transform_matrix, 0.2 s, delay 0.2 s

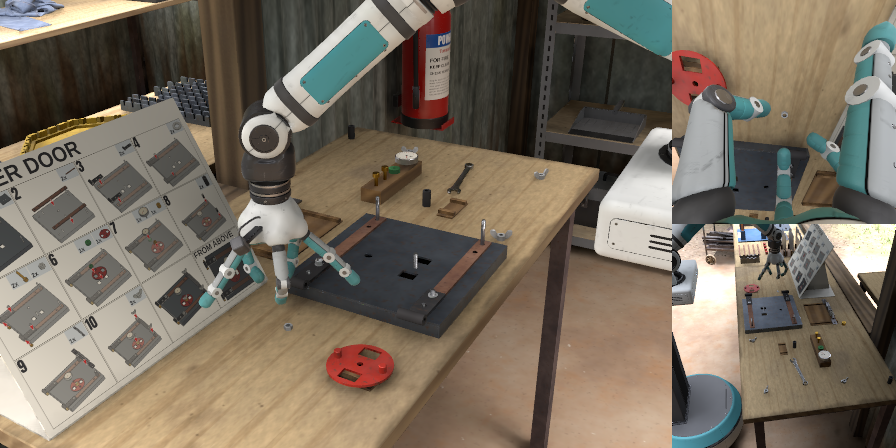R 599 329 100, 1 0 -100, 70 -71 1, 59, tips 0 -38 141, 110 -35 132, 22 30 140, -22 30 140, -113 -37 129. Base. Camera -25 1143 704, 48 -76 -44, -85 -52 -3
matrix: 0.710 0.704 0.009 0.599 0.704 -0.710 -0.002 0.329 0.005 0.007 -1.000 0.100; gripper: 0.059; thumb: 0.000 -0.038 0.141; index: 0.110 -0.035 0.132; middle: 0.022 0.030 0.140; ring: -0.022 0.030 0.140; little: -0.113 -0.037 0.129
base: 0.000 0.000 0.000

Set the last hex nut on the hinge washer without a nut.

matrix: 0.800 0.600 -0.004 0.605 0.600 -0.800 0.002 0.296 -0.002 -0.004 -1.000 0.060; gripper: 0.036; thumb: 0.000 -0.026 0.133; index: 0.113 -0.036 0.129; middle: 0.017 0.023 0.132; ring: -0.014 0.020 0.133
